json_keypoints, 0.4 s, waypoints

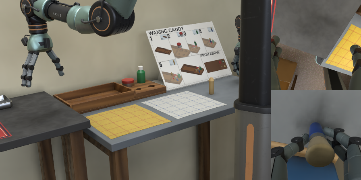R 202 -654 53, 0 0 -100, 100 -7 0, 22, tips 0 -20 145, 12 21 147, -12 18 146. L 545 237 206, 0 0 -100, 0 -100 0, 126, tips 0 75 145, 12 -74 147, -12 -74 147. Base. Camera -446 1022 510, 59 -76 -29, -80 -60 -5
{"right": {"points": [202.1, -654.0, 172.8, 180.7, -652.5, 52.8, 222.8, -655.5, 52.7], "thumb": [0.0, -19.6, 144.8], "index": [11.5, 21.0, 146.7], "middle": [-11.5, 18.4, 145.9]}, "left": {"points": [544.8, 236.4, 325.9, 544.5, 163.6, 205.7, 544.6, 309.7, 206.0], "thumb": [0.0, 75.1, 145.4], "index": [11.5, -74.1, 146.5], "middle": [-11.5, -74.1, 146.5]}, "base": [0.0, 0.0, 0.000]}

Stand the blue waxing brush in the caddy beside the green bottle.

{"right": {"points": [202.7, -654.0, 182.0, 189.7, -653.0, 62.1, 214.7, -654.6, 62.0], "thumb": [0.0, -2.1, 137.3], "index": [11.5, 2.8, 139.6], "middle": [-11.5, 5.4, 141.4]}, "left": {"points": [544.7, 236.2, 325.9, 544.5, 163.5, 205.7, 544.5, 309.6, 206.1]}, "base": [-0.1, 0.1, 0.000]}
